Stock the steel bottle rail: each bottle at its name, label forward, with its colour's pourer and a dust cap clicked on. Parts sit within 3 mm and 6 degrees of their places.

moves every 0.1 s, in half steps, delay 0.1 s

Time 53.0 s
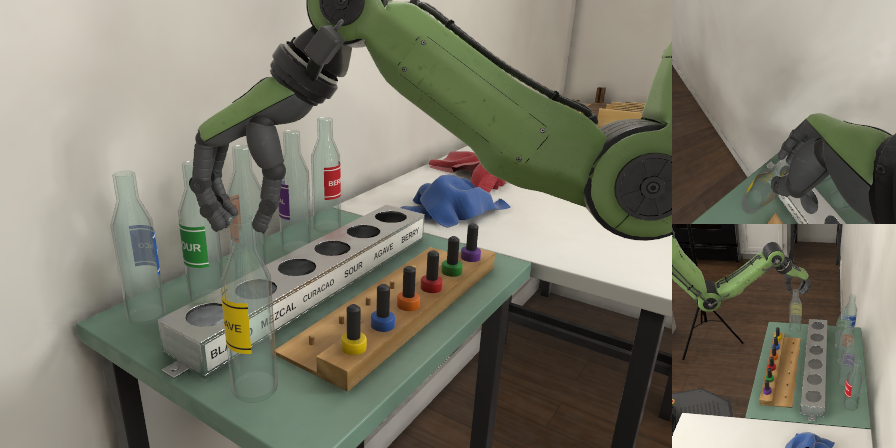C522 R474555380497599486403501524022t515527625i521564626m504563626r488563622e562539365

R500516500t500504498m500500499r500496500
R502512499500500500500t501513496i500495498m500499499
Rt502520493i500489496m500495498
R500506500t502521493i499487496m500493498
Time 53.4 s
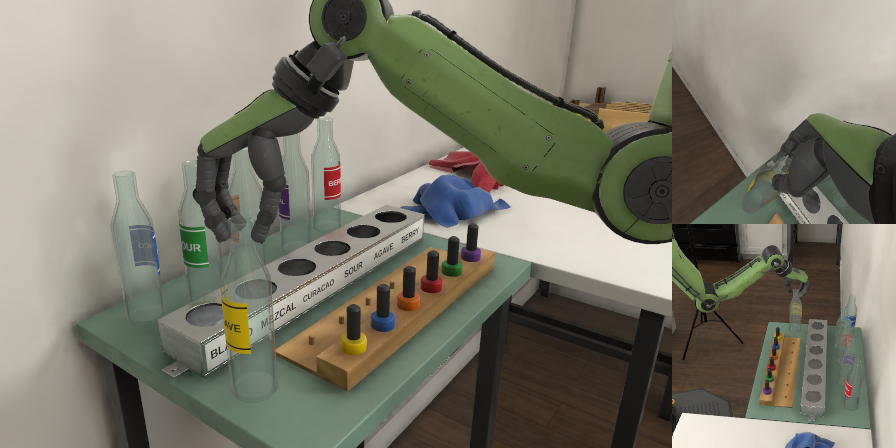C522 R474556380496599487403500524019t515529624i521563625m504564625r488559622e563540365

Rt502522493i499486496m500492498r500498500
hold
Ri499486495m501492497
Ri499487495
hold
R500502500
R500498500
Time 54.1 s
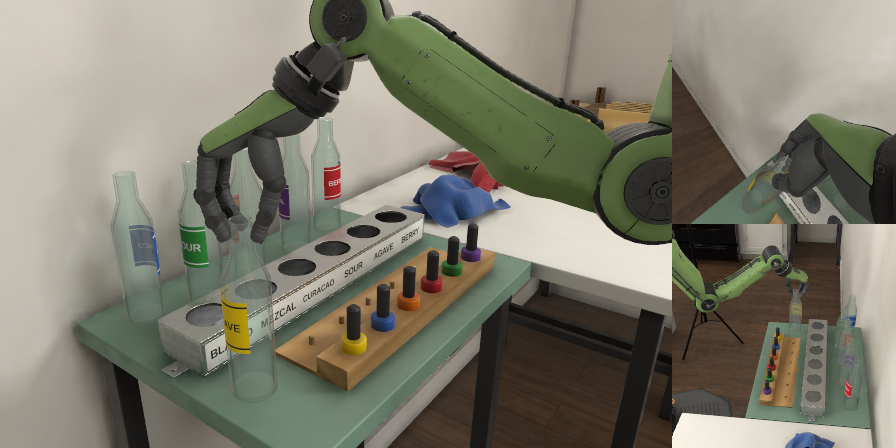C522 R474556380496599487403500524019t515529624i521562625m504563625r488557622e563540365

R498484501
R499468503
R502450506
R507442512500504500500
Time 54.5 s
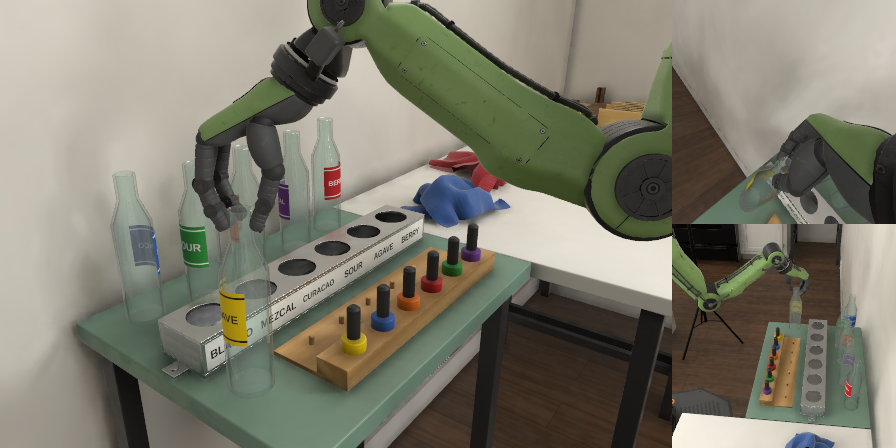C522 R474550381497599486403500524019t515529624i521562625m504563625r488557622e561539366

R512444526500510500500
R518450543500518500500
R529466565500526500500
R537480581500536500500
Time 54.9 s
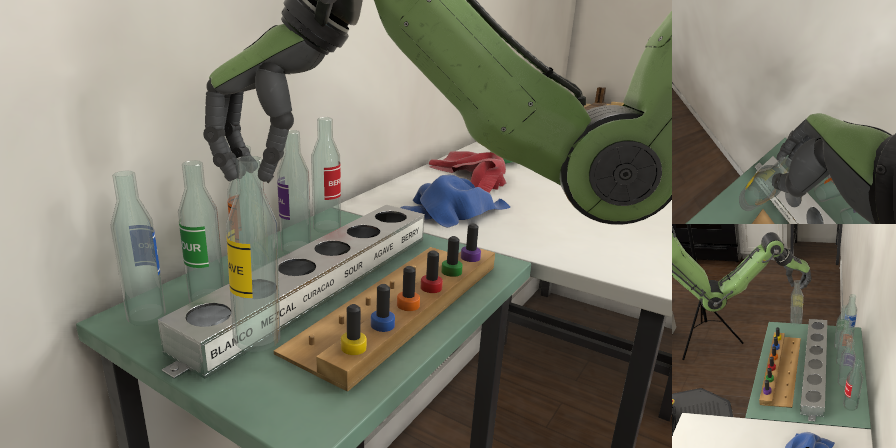C522 R478540390495599487407500536019t515529624i521563625m504563625r488557622e559537373

R544492595500542500500
R544496604500546500500
R548498609500550500500
R549500611500552500500
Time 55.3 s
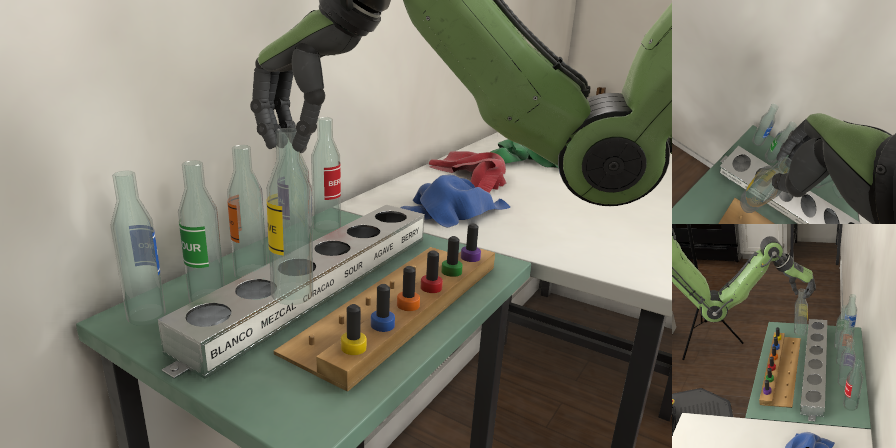C522 R487539411491599489424500565019t515529624i521563625m504563625r488557622e566538389

R549500611500552500500
R549498611502552499500
R549498611502554499500
R550498610500554500500
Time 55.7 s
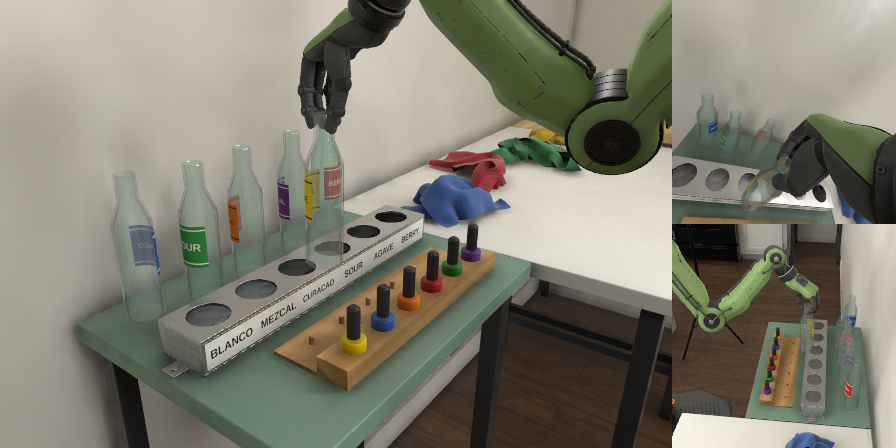C522 R497540435487599493454500589019t515529624i521563625m504563625r488557622e574534406

R548498607500552500500
R544498600502550499500
R538500587502542499500
R533502571502534499500
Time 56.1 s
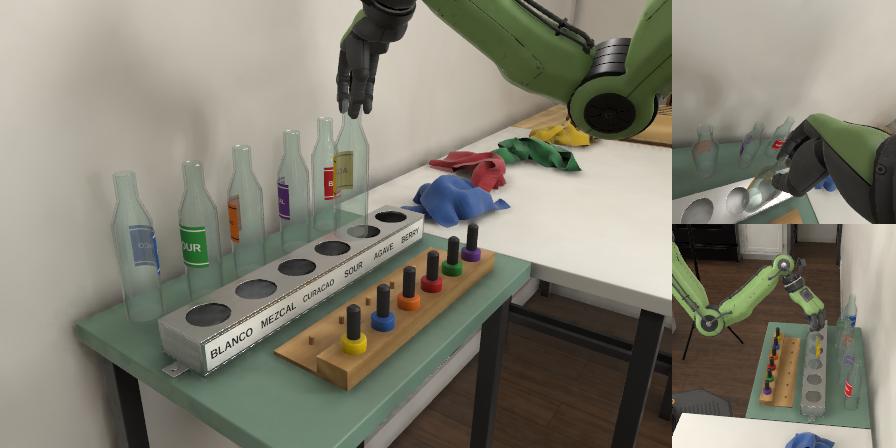C522 R505540456486599498488500599019t515529624i521563625m504563625r488557622e579528418

R525506551502524499500
R517508532500516500500
R510508515
R506506506
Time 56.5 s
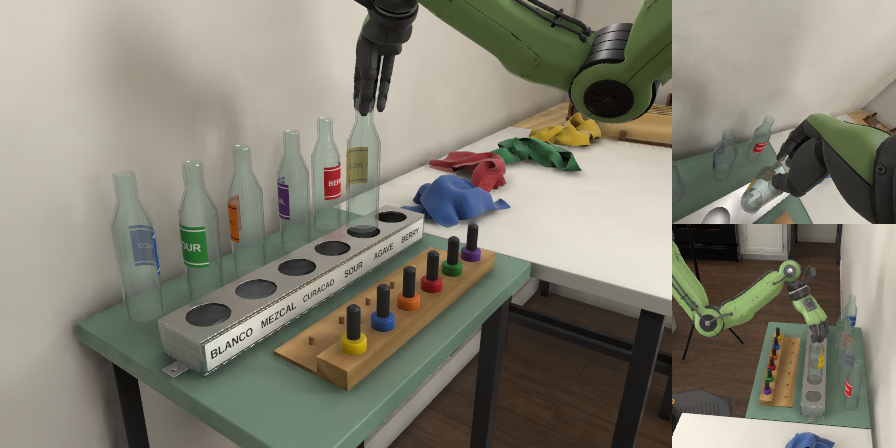C522 R509542464486599500501500600019t515529624i521563625m504563625r488557622e581526421

hold
R500498500500500500500
hold
Rt503522492
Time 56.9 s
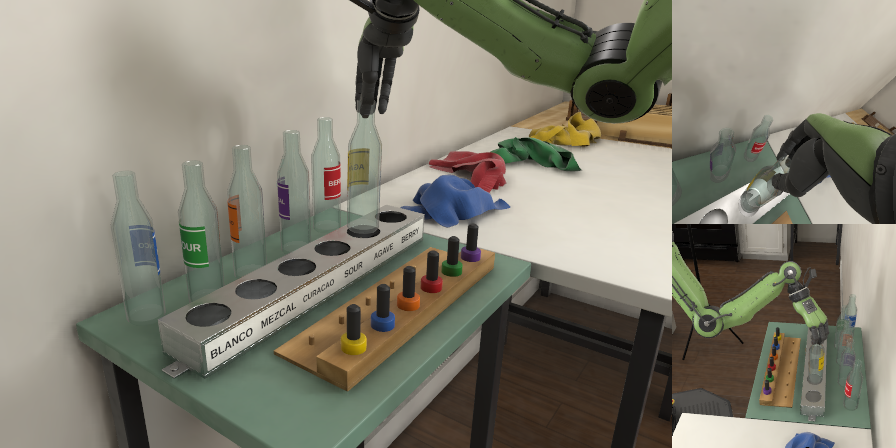C522 R509542464486599500501500600019t515529624i521563625m504563625r488557622e581526421

hold
hold
R502498496
R501496494
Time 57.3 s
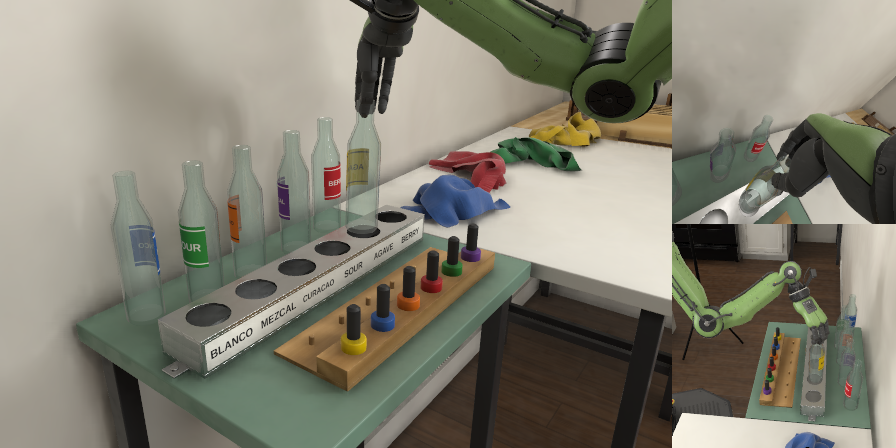C522 R509542464486599500501500600018t516530624i521563625m504563625r488557622e581526421

R501498494
R501500494
R501508494500498500500
R501512497
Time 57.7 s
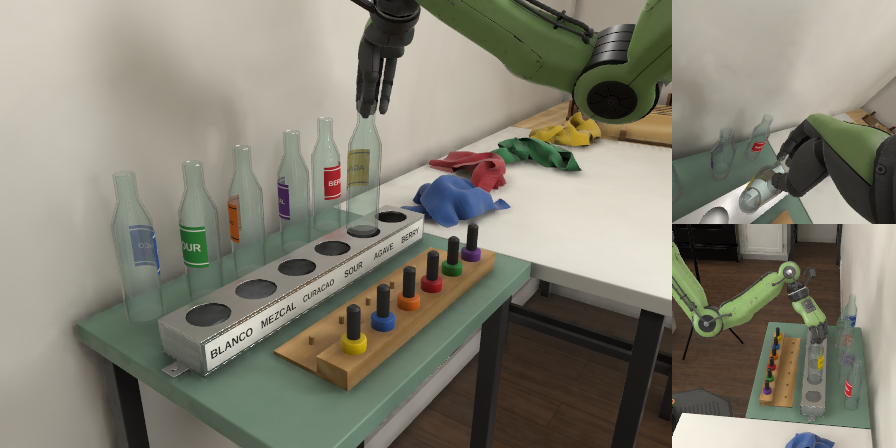C522 R509543463486599500500500600018t516530624i521563625m504563625r488557622e582526421

R500518500500498500500
R500518500500498500500
R499512498
R499504498
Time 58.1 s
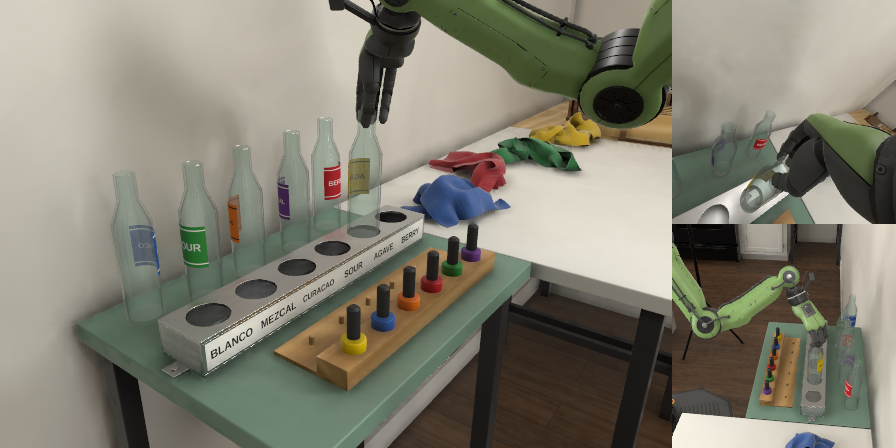C522 R509546463486599500499500600018t516530624i521563625m504563625r488557622e583527420

hold
hold
R499510498500498500500t501520493
R497520499500494500500t501518494i499487496
R496532498501494502500t500517494i499488496m501493497
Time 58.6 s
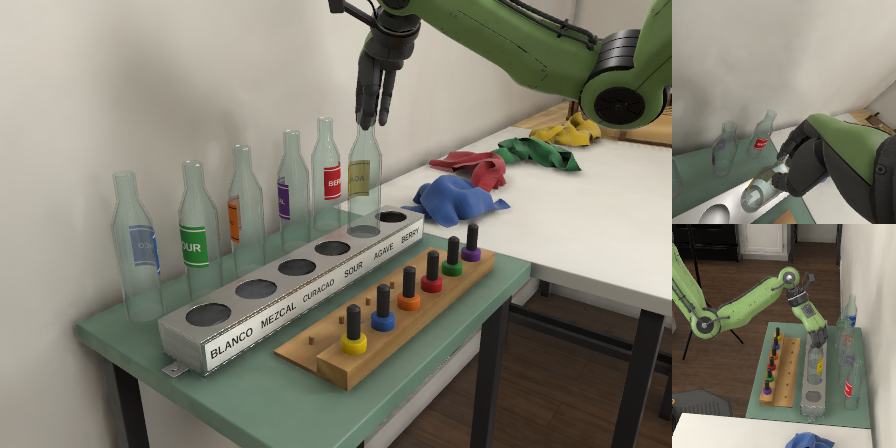C522 R509548463487599499498500600019t516530624i521563625m504563625r488557622e584528419

R496534498499496503500t500517495
R499526498499504510500t500516496i499489497m501494498
R502512499501516521500i499490497
R506504498502522529500t501516495m500494498
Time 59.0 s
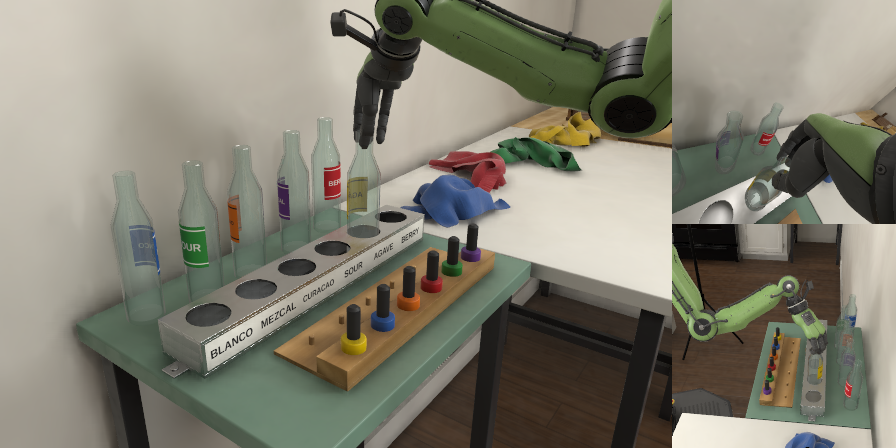C522 R508554463481598500499500600019t515529624i521563625m505563625r488557622e587530418

R508502497502522534500
R506502498501516528500
R504502500502508518500
R502502499501504509500
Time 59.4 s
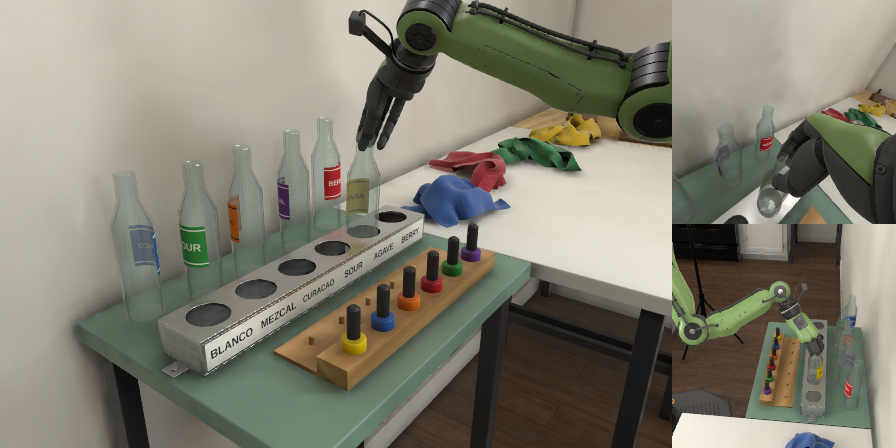C522 R509554463462592505512500599019t515529624i521563626m504563625r488557622e595531418

hold
hold
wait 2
R497500499t501508498i500495498m500498499
R497500499499498498500t499500500i500499500m500499500
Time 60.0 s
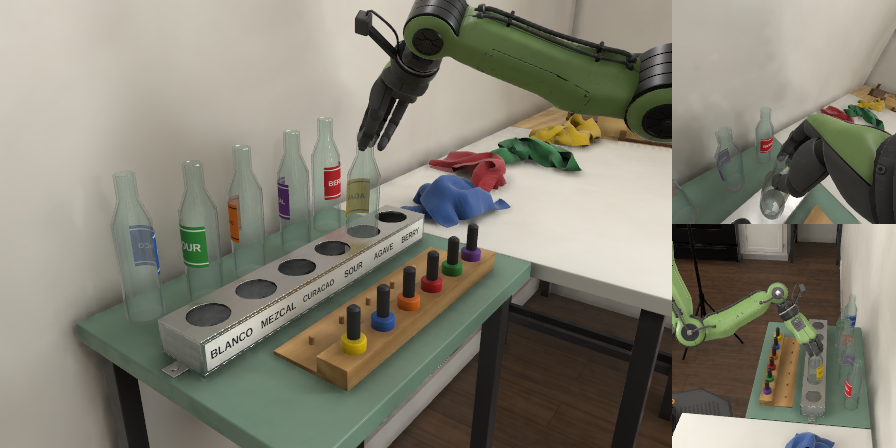C522 R509554463460591505513500599019t515529624i521563626m504563625r488557622e595531418

R496500500499494487500t500499500i500502500m500501500r500502500
R494500502497486473500t500498500i500503500m500503500r500503500
R490500499500464455500t500497500i500504500m500504500r500505500
R488500500503442441500t500495500i500506500m500506501r500510500
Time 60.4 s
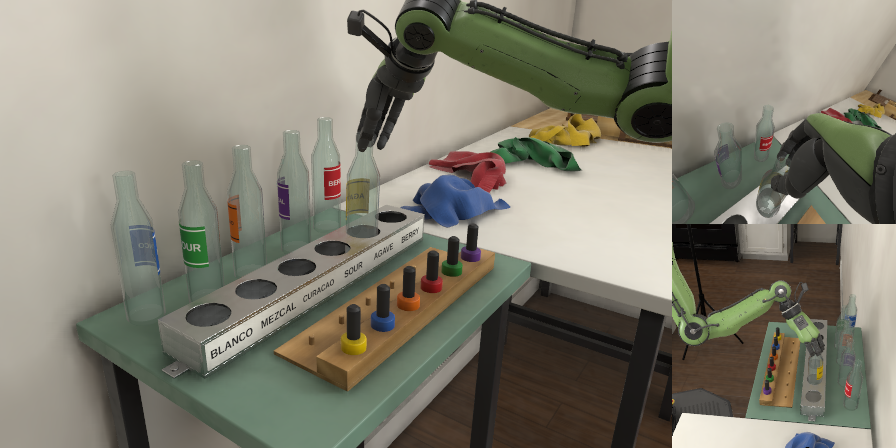C522 R509555463473596502505500600024t515526624i521566626m504565624r488560622e588530418

R489500497509424440500t500497500r500510500
R491502496517414444500r500508500
R495504492524408452500
R496504490530408457500m500501500
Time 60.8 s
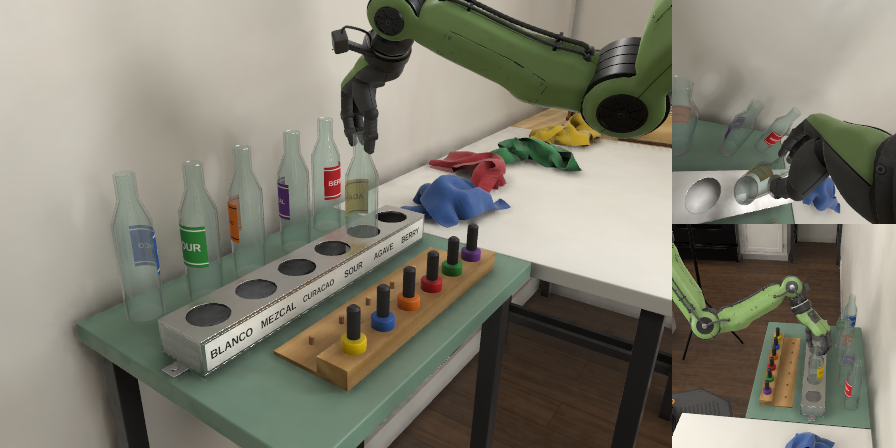C522 R508555463513599508451499587033t515523624i521571626m504570625r488571622e583530417

R500504488536410463500
R501506487540418470500
R501506490532438480500
R501504494523460488500
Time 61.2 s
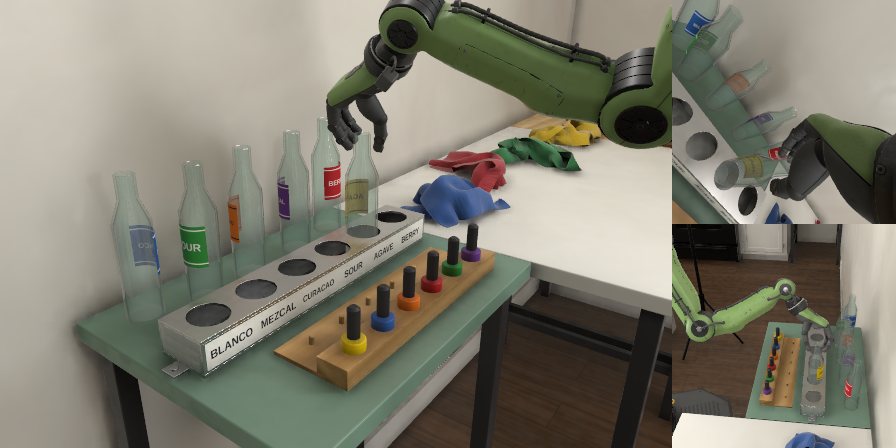C522 R508556462520587545409500542034t515522624i521571626m504571625r488571622e590533415

R501502497511482495500
hold
hold
hold
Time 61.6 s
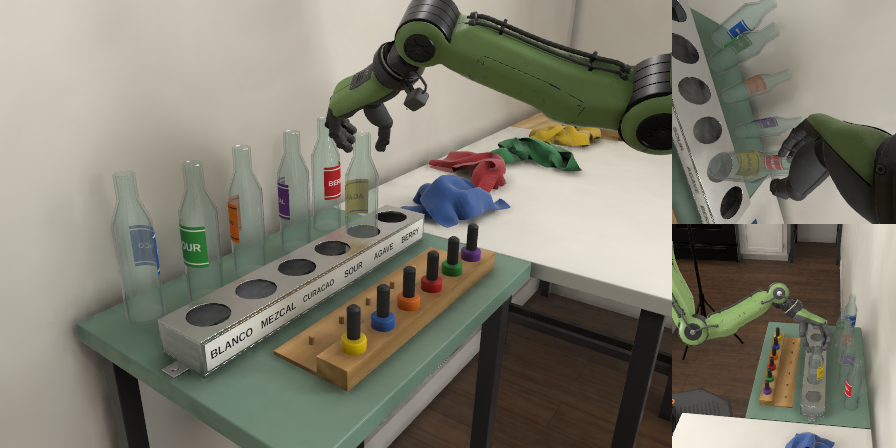C522 R508556462517583553405500530034t515522624i521571626m504571625r488571622e592534414

Rt500509500i500491500m500491500r500491500
Rt500513500i500487500m500488500r500488500
Rt500507500i500493500m500494500r500494500
Rt501505498i499497498m500501499r500497500
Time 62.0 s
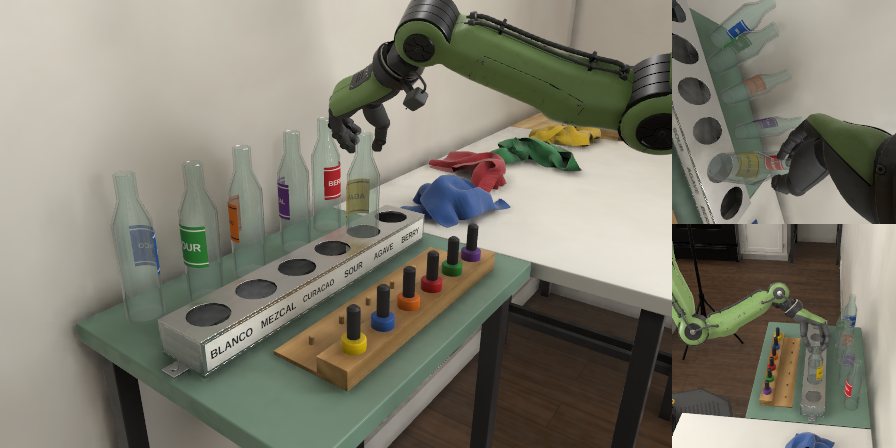C522 R508556462517583553405500530022t515527626i521564627m504563626r488562622e592534414

Rt501512496i499495497m500500498
Rt502516495i499492497m501498498
R500498500498502501500
R500498500495508503500t501514496i500488497m500495498r500498500
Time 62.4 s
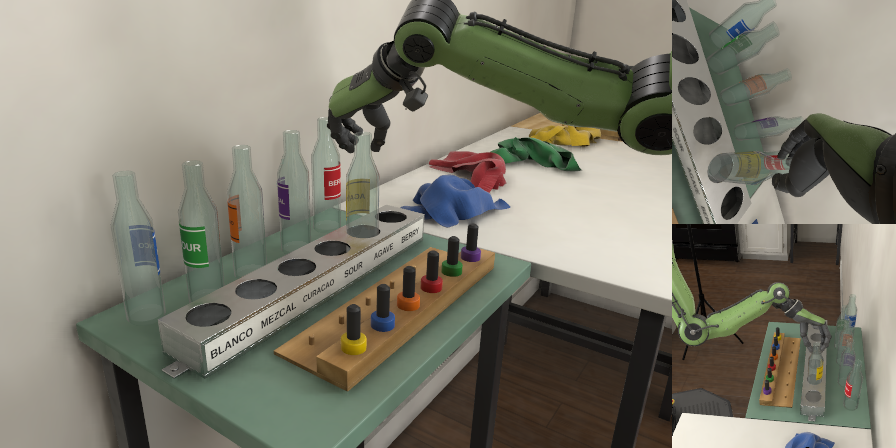C522 R508556462517583553405500531021t515530624i521566626m504565625r488561622e592534414

R498498501489518505500
R498496504482530509500
R497496507477542512500
R497496507473552517500
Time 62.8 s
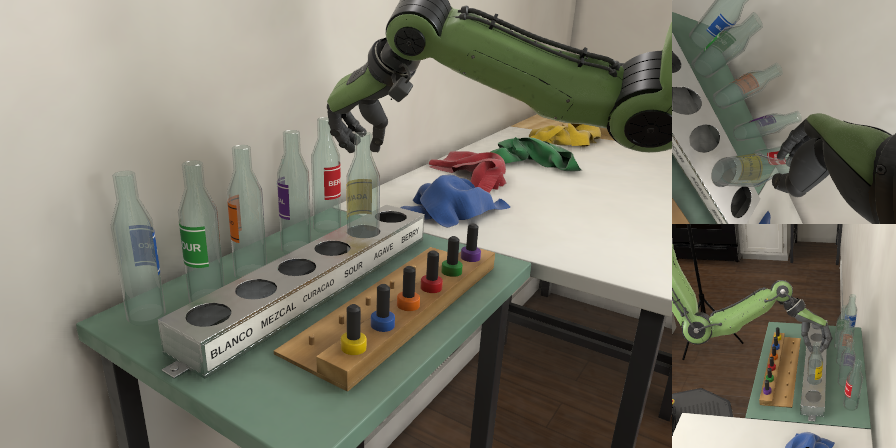C522 R508556462522590538413500550020t515530624i522565626m504564625r488559622e587532415

R500496507473558522500
R502496506476560522500
R504496507478560526500
R504496507482560528500
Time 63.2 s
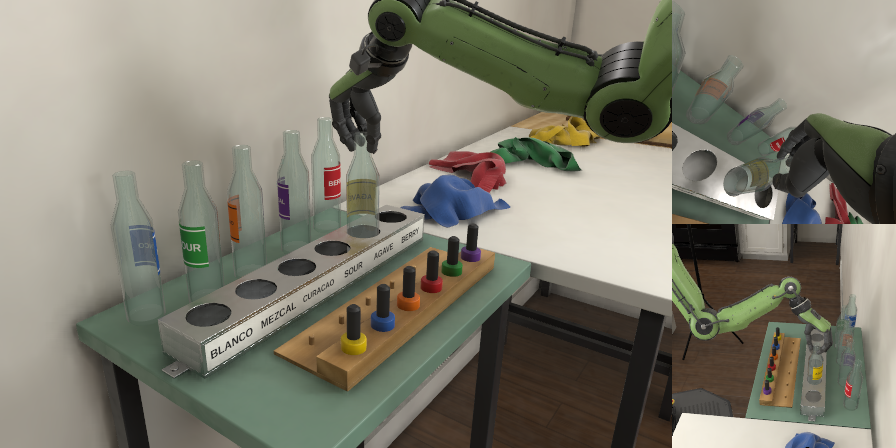C522 R508556462517598512442500582020t514530624i522565626m504564624r488559622e582530417

R506496506486560530500
R505496504488558534500t503514496m501498500
R506496501490556537500
R507498500495554541500
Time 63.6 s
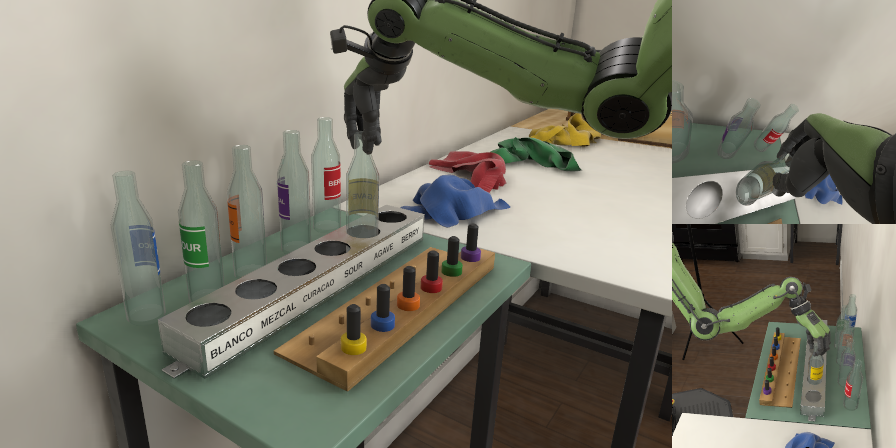C522 R508556463495600499482500598020t514530624i522565626m504564624r488559622e584529418

R509500499497546544500
R508500497501536542500
R508498497502526537500
R503498498503516527500
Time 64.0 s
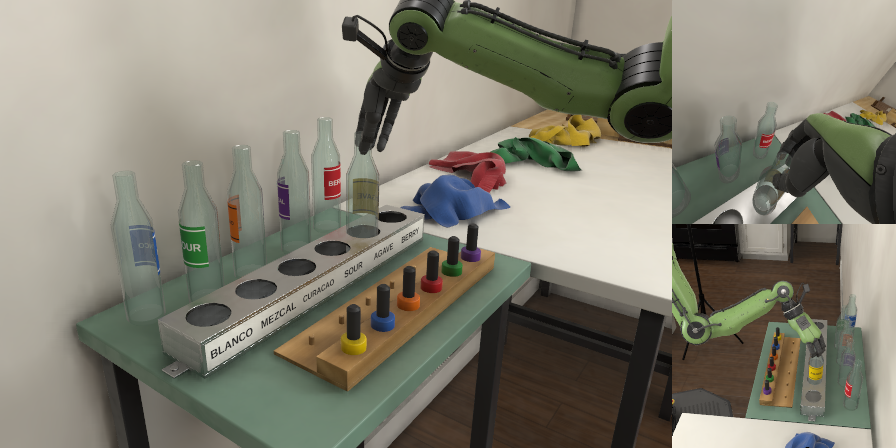C522 R509556463466594503510500600020t514530624i522565626m504564624r488559622e593531418

R502498499502506515500
R499500498502502506500t503512497i499490497
R499500498t503509497i499491497m500499500
hold
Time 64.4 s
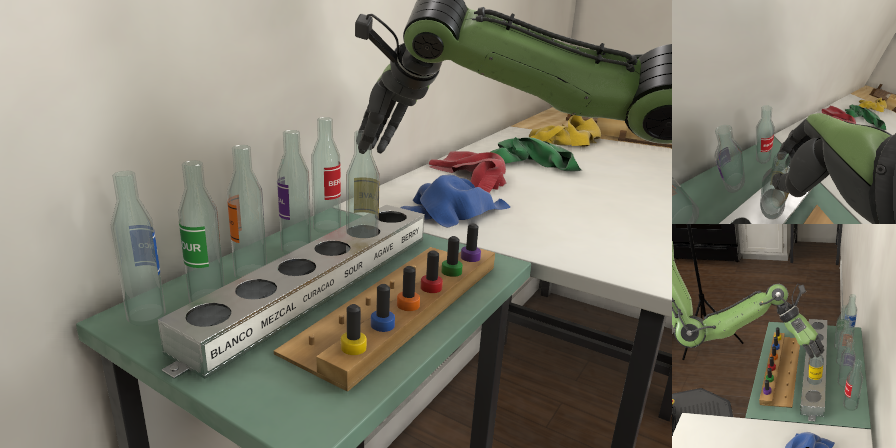C522 R509556463460591505513500599020t515530624i522566626m504563624r488559622e596531418

hold
Rt502510498
hold
hold
hold
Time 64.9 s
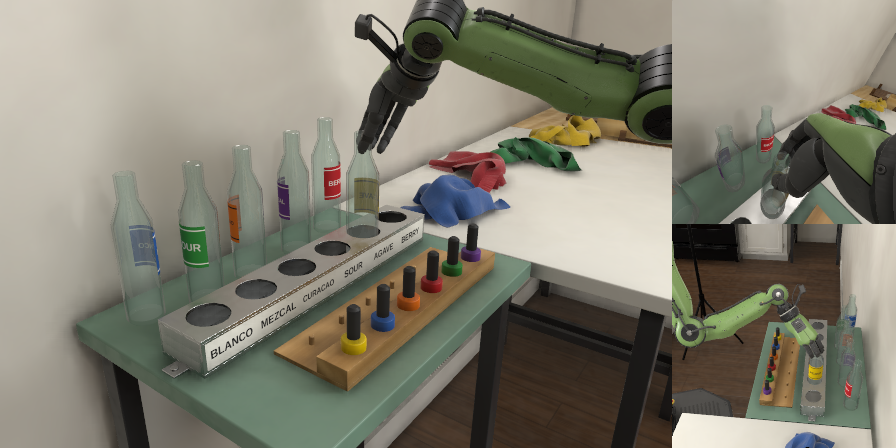C522 R509556463460591505512500599020t515529624i521565626m504563624r488559622e596531418

hold
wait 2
R499496498t501505499i500496499m500500501
R499494498t500500499i500499500m500499500
R497496499500494488500t500499500i500501500m500502500r500502500
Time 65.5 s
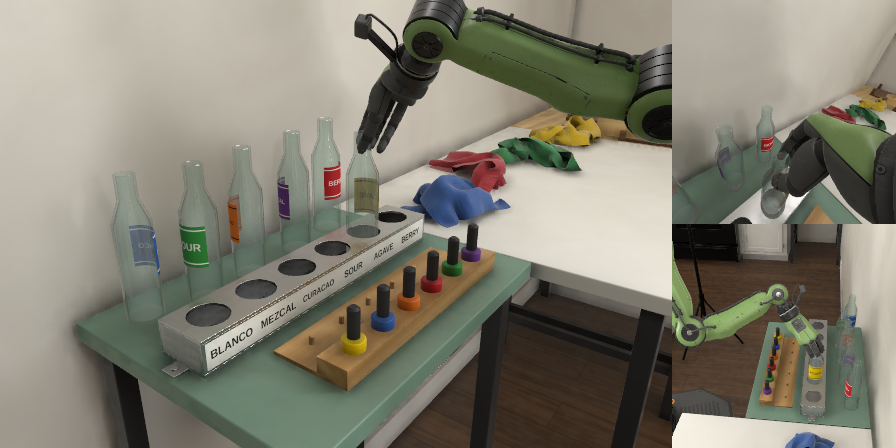C522 R509555463460591505512500599022t515528624i522566626m504564625r488559622e595531418

R496498500499486472500t500498500i500503500m500503500r500503500
R490498499499466453500t500497500i500504500m500505500r500505500
R488498500503444441500t500496500i500504500m500504500r500509500
R489500497509424440500m500504500r500509500
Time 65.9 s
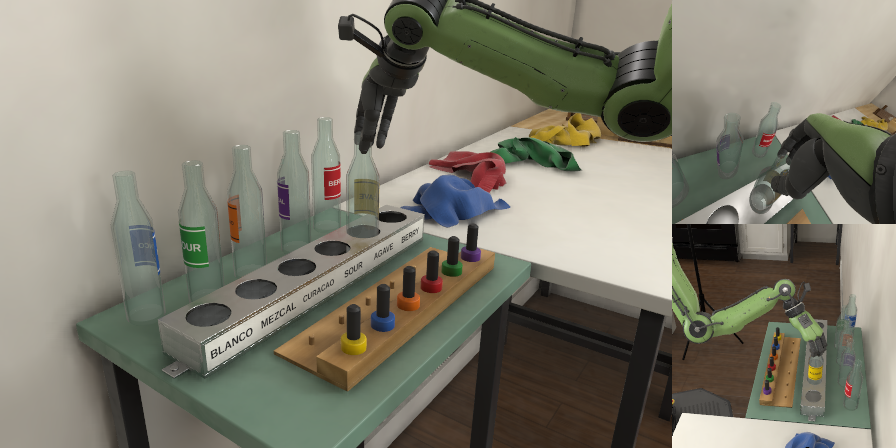C522 R508555463489599500488499599029t515525624i522570626m504568625r488565622e585530418

R492502495517414444500
R496502493523408450500
R496502490532408456500
R499504487537410465500
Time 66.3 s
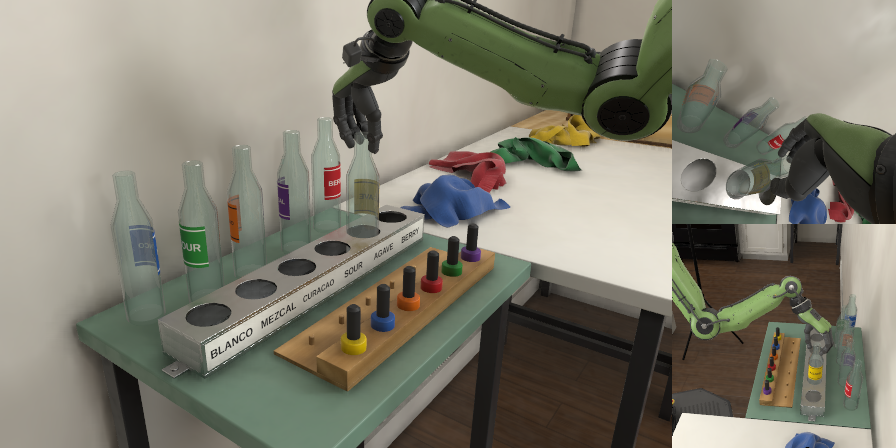C522 R508555462520596521430499572033t515523624i522571626m504571625r488571622e584530416

R501506487540418470500
R502504492532440480500
R501504494523462488500
R500502496511480495500
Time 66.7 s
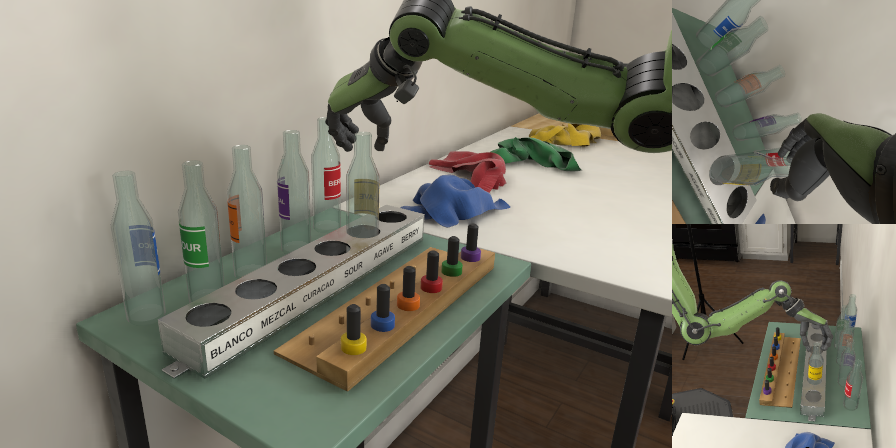C522 R509556462518584551406500533033t515523624i522571626m504571625r488571622e591533414

hold
hold
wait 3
R500502500
hold
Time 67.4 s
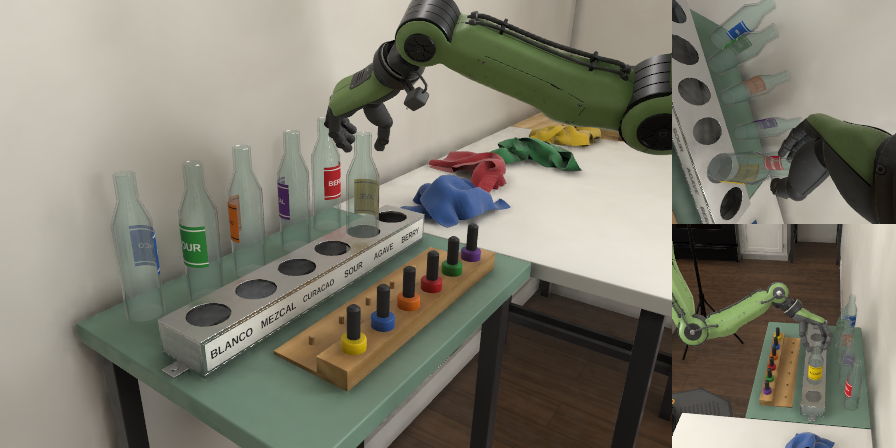C522 R508556462517583553405500530033t515523624i522571626m504571625r488571622e592534414

hold
hold
Rt500508500i499490499m500493500r500491500
Rt500512500i499487499m500489500r500487500
Rt500511500i500493499m500489500r500492500
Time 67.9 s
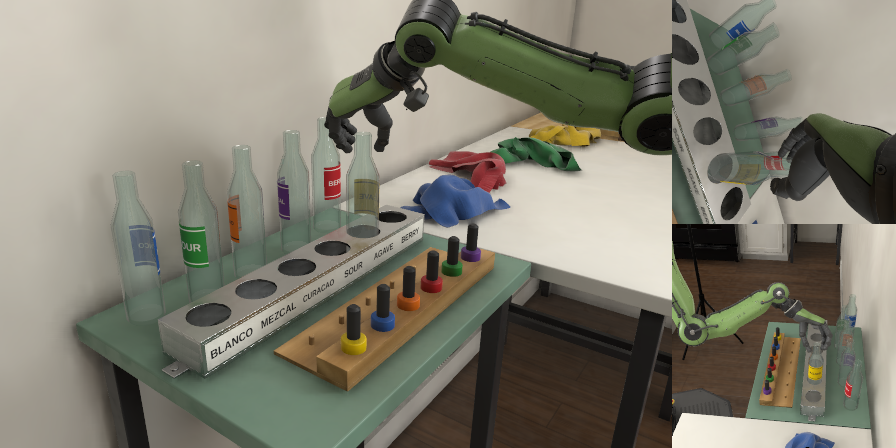C522 R508556462517583553405500530024t515527624i521566626m504567625r488566622e592534414

Rt500501499i500498499m500501500r500496499
Rt501508498i500496499m500501499
Rt502514496i499493498m500498498
Rt502517495i499490497m500495498
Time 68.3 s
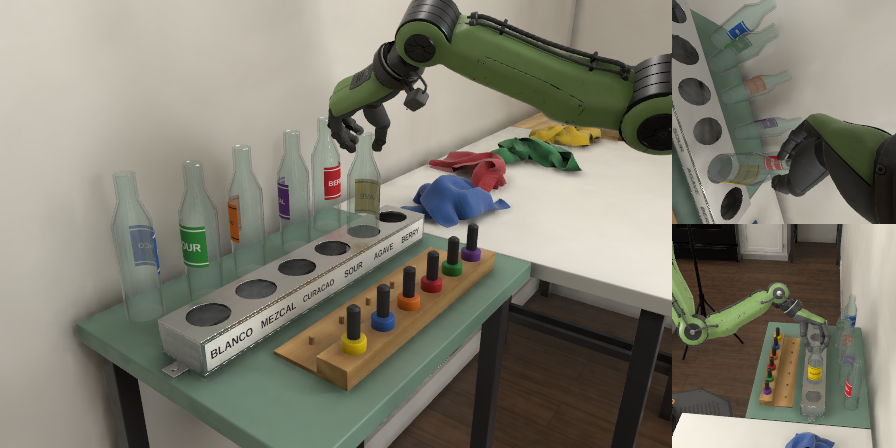C522 R508556462517583553405500530022t515529625i521565626m504565625r488560621e592534414

Rt501510497i499492498m500496499
R500498500498504501500i500492498
R500498500494508502500
R499498503489518505500
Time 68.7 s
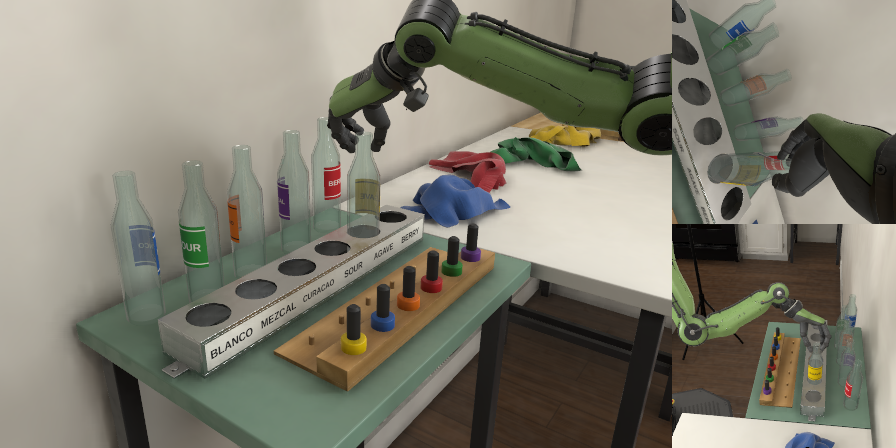C522 R508556462517584552405500532021t515529624i521565626m503565625r488559621e592533414

R498498504482530509500
R499496506477542512500
R498496508473552517500
R499496510472558520500
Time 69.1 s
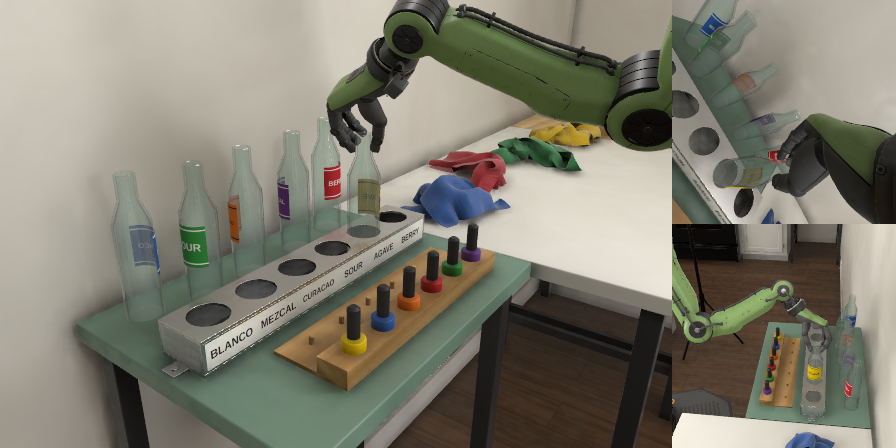C522 R508556462522591535416500554020t515529624i521564626m503564625r488559621e586532415

R502496506476560522500
R503496505478560526500
R504496507482560528500
R506496506486560530500
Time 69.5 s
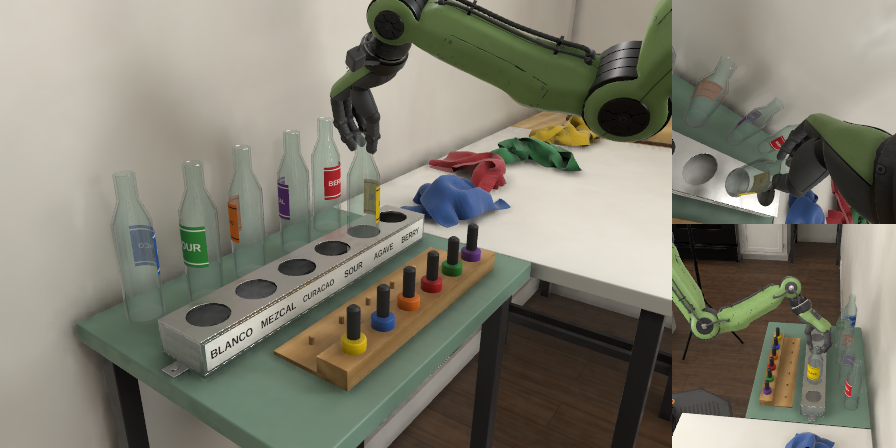C522 R508556462515598509447500585020t515529624i521564626m503564625r488559621e582530417

R507496503488558534500
R507498500492556536500
R507498500495554541500
R507500500497546544500
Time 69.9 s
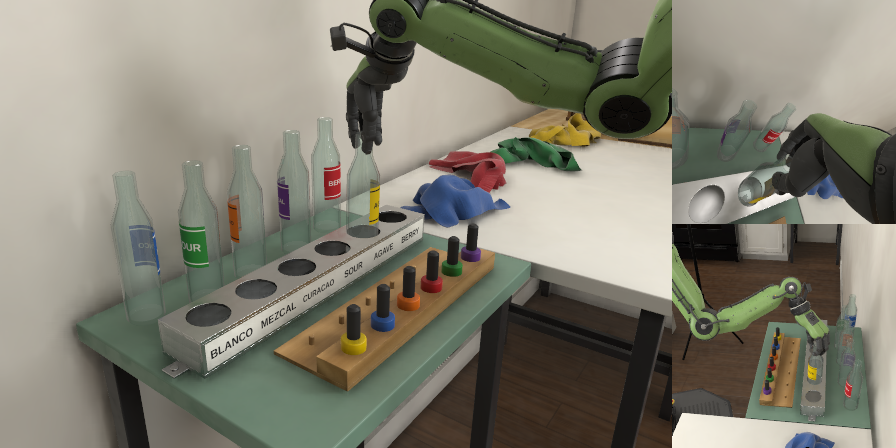C522 R509556463491600499486500599020t515529624i521564626m503564625r488559621e586530418

R509500499501538542500
R508500497502526537500
R503500498503514527500
R502500499502506515500
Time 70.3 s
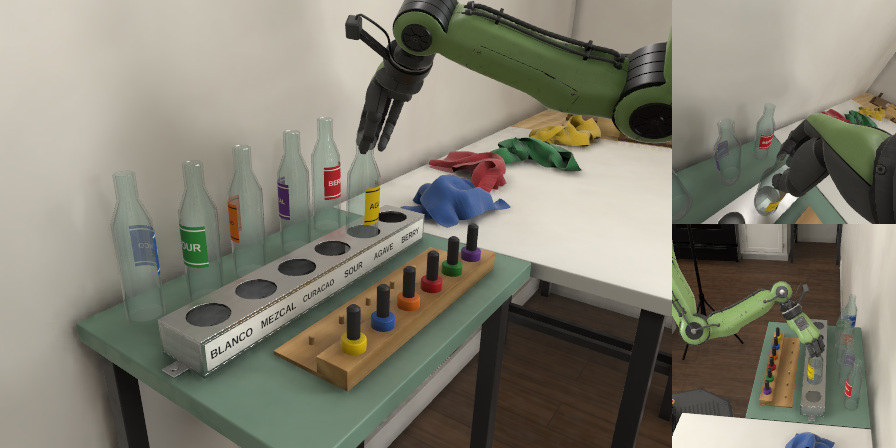C522 R509555463464593504511500599020t515529624i521564626m503564625r488559621e595531418

Rt501511497i499492498m501498499
hold
R499500498500500500500t501512497i499492497
hold
Ri499491497
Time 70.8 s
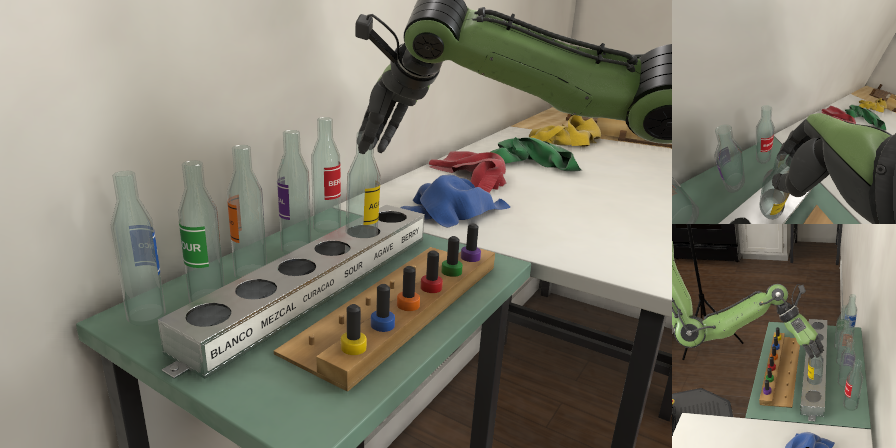C522 R509556463460591505512500599020t515530624i521564625m504564624r488559621e596531418

Rt502513496
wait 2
R499498498t501506499i500495499m500498500
R499496498t500499500i500499500m500499500
R497496499499496491500t500498500i500501500m500501500r500502500
R496498500498490478500t500498500i500503500m500503500r500503500
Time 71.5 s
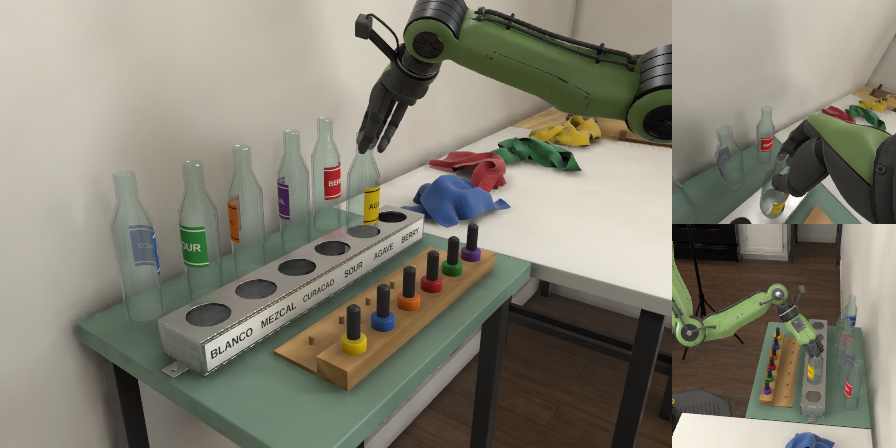C522 R509555463462592505511500599023t515527624i521565626m504564625r488560621e595531418

R491498501499474461500t500497500i500504500m500504500r500505500
R488500500500456448500t500496500i500505500m500505500r500509500
R490500499505444447500r500508500
R492500498507440455500r500506500
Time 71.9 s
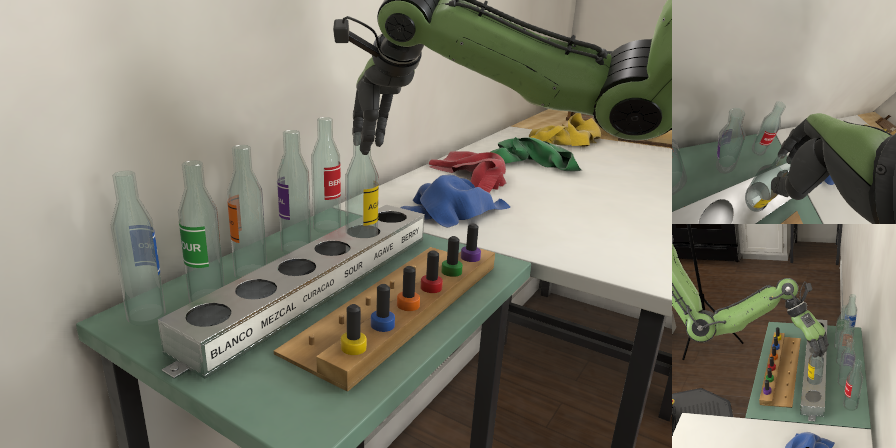C522 R508556463494600499483500599032t515524624i521570626m504570625r488569621e584530418

R496500498509452469500m500501501
R498500497507468481500
R499500498504484491500
hold
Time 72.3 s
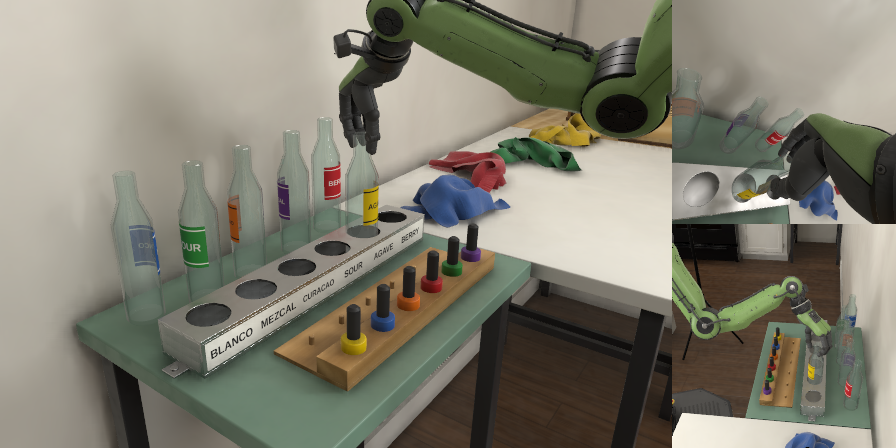C522 R508555463510599504458500591033t515523624i521571626m504571625r488571621e582529417

hold
hold
Rt500509500i500490500m500491500r500492500
Rt500512500i500487500m500487500r500489500
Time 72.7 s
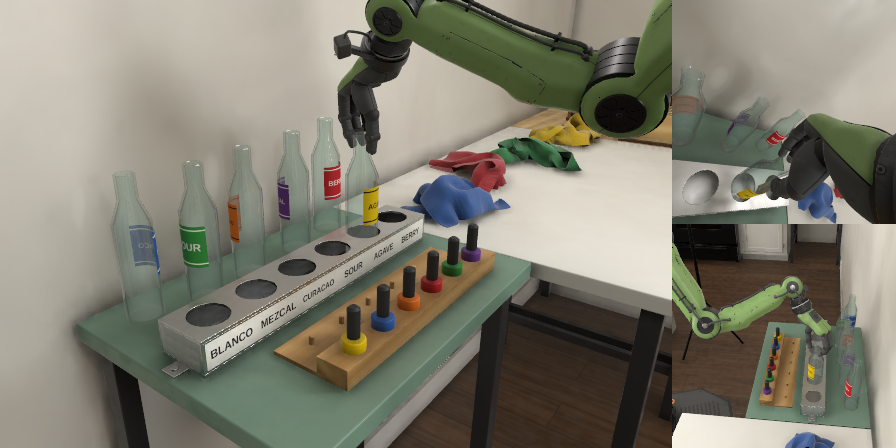C522 R508555463510599504458500591029t515525624i521569626m504569626r488570621e582529417

Rt500504500i500495500m500497500r500492500
Rt501504498i499497498m500503499
Rt502510496i499494496m500503498
Rt502514495i499492496m500499498
